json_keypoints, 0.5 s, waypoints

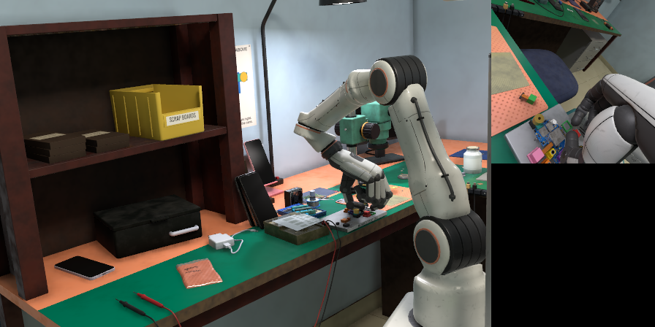R 370 -363 22, -3 -2 -100, -98 -18 4, 1, tips 24 51 155, 25 85 157, 9 61 105, -14 57 94, -30 56 84. Camera -201 1183 560, 52 -83 -22, -86 -51 -8
{"arm": {"points": [373.8, -361.4, 142.1, 380.0, -361.6, 21.8, 359.3, -365.4, 22.6], "thumb": [24.4, 50.9, 154.8], "index": [25.2, 85.0, 156.9], "middle": [8.9, 61.4, 105.1], "ring": [-13.7, 57.0, 94.1], "little": [-30.5, 55.8, 84.2]}}

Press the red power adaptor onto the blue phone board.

{"arm": {"points": [372.4, -362.0, 154.6, 381.6, -360.9, 34.0, 351.7, -366.3, 35.5], "thumb": [24.2, 41.3, 160.3], "index": [25.4, 84.1, 157.1], "middle": [8.8, 61.7, 105.5], "ring": [-13.8, 56.9, 93.5], "little": [-30.1, 55.9, 83.8]}}
